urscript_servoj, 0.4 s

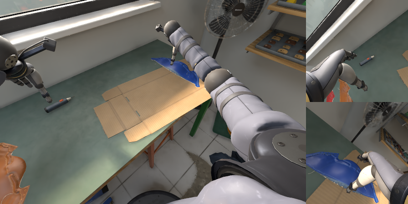R joints 64 33 -36 52 12 -94 72, 679 -489 844, 0 0 -100, 27 -96 0, 96, tips 15 -12 123, 21 106 124, 4 106 125, -13 107 122, -28 104 102. L joints 68 27 -49 101 35 -109 61, 600 150 952, 0 0 -100, -96 -27 0, 96, tips 15 12 123, 21 -106 124, 4 -106 125, -13 -107 122, -28 -104 102. Torso joints 587. Base. Head -27 50. Camera 119 -35 1294, 58 -29 -76, -46 -89 0
servoj([1.1170, 0.5792, -0.6302, 0.9139, 0.2137, -1.6348, 1.2534]) # right
rq_move(0) # right
set_thumb([0.015, -0.012, 0.123]) # right
set_index([0.021, 0.106, 0.124]) # right
set_middle([0.004, 0.106, 0.125]) # right
set_ring([-0.013, 0.107, 0.122]) # right
set_little([-0.028, 0.104, 0.102]) # right
servoj([1.1848, 0.4691, -0.8568, 1.7609, 0.6124, -1.8959, 1.0617]) # left
rq_move(0) # left
set_thumb([0.015, 0.012, 0.123]) # left
set_index([0.021, -0.106, 0.124]) # left
set_middle([0.004, -0.106, 0.125]) # left
set_ring([-0.013, -0.107, 0.122]) # left
set_little([-0.028, -0.104, 0.102]) # left
set_torso([0.587])
set_base([0.000, 0.000, 0.0000])
set_head([-0.4729, 0.8680])

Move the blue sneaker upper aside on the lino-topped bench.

servoj([1.0655, 0.5647, -0.6275, 0.8835, 0.2009, -1.5706, 1.2837]) # right
set_base([0.000, 0.000, 0.0001])
